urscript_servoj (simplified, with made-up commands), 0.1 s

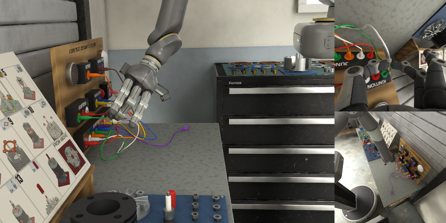R joints -6 51 -5 112 -60 -46 -24, 647 175 140, 39 58 -71, -54 77 33, 2, tips 0 -15 159, 30 95 176, 0 11 161, -30 95 176. Torso joints 901. Base. Camera 275 1131 411, 22 -94 -24, -97 -22 -3
servoj([-0.1031, 0.8898, -0.0857, 1.9513, -1.0510, -0.8084, -0.4152])
rq_move(251)
set_thumb([0.000, -0.015, 0.159])
set_index([0.030, 0.095, 0.176])
set_middle([0.000, 0.011, 0.161])
set_ring([-0.030, 0.095, 0.176])
set_torso([0.901])
set_base([0.000, 0.000, 0.0000])

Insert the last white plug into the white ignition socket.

servoj([-0.1503, 0.8481, -0.1006, 2.0070, -0.7602, -0.7176, -0.4930])
rq_move(255)
set_thumb([0.000, 0.009, 0.141])
set_middle([0.000, -0.025, 0.131])
set_base([0.000, 0.000, -0.0001])
